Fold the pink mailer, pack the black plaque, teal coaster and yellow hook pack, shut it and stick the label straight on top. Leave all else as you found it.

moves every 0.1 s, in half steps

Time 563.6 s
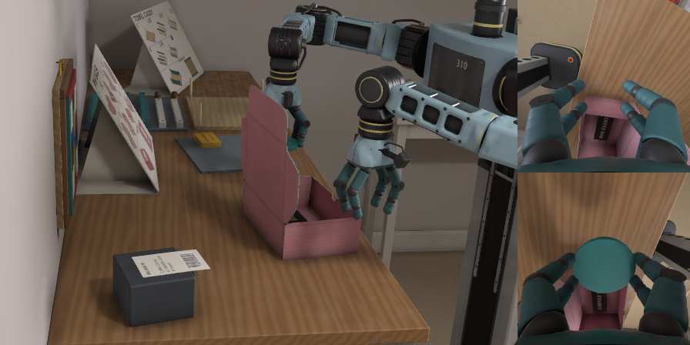C520 R521629663499600501595500532075t519455631i519547631m481546631r481455631e539574737 L558629573500600500413500451050t519533631i519467631m481467631r481534631e623588535

R559514310
R557516317
R552514337
R545512364
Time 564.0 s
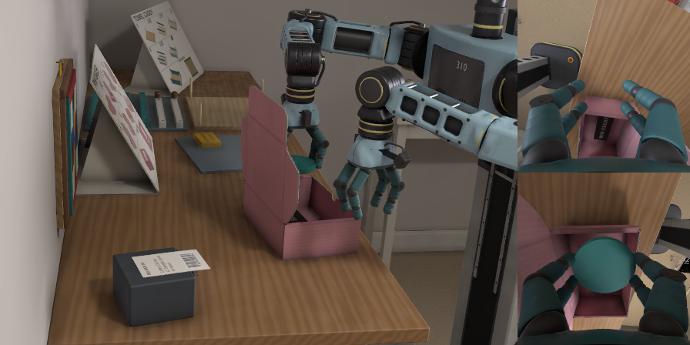C520 R529631635500600502595499532075t519455631i519547631m481546631r481455631e534574710 L558629573500600500413500451050t519533631i519467631m481467631r481534631e622589535

R532508409
hold
hold
hold
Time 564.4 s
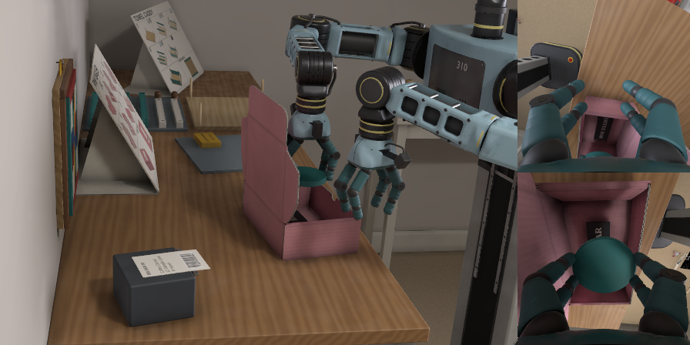C520 R533632623500600501595500532075t519455631i519547631m481546631r481455631e535575700 L558629573500600500413500451050t519533631i519467631m481467631r481534631e622589535

hold
hold
hold
hold
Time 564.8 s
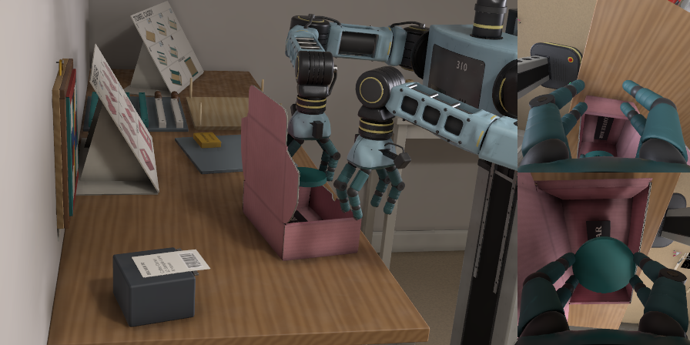C520 R533632623500600500595500532075t519455631i519547631m481546631r481455631e535575699 L558629573500600500413500451050t519533631i519467631m481467631r481534631e623589535

hold
R499500504
hold
hold
R501498504
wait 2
R497524495
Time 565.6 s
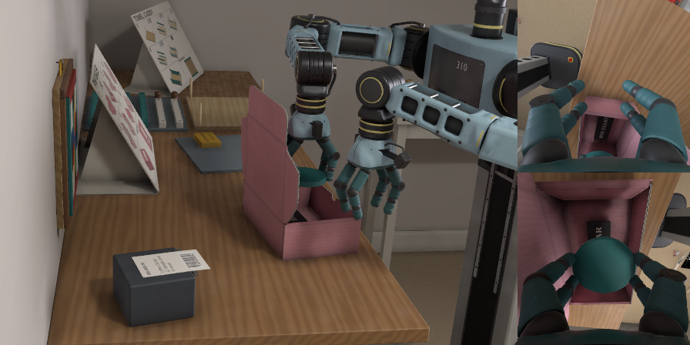C520 R533632623500600500595500532075t519455631i519547631m481546631r481455631e535575700 L558629573500600500413500451050t519533631i519467631m481467631r481534631e623589535

R493552487
R489578482
R491586482
R494582487
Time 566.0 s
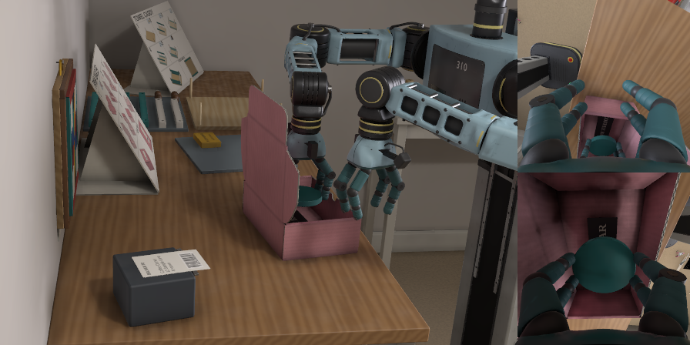C520 R531644620500600501595500532075t519455631i519547631m481546631r481455631e536580697 L558629573500600500413500451050t519533631i519467631m481467631r481534631e623589535

R498572494498498501500
R502560499
R502548501
R502536501
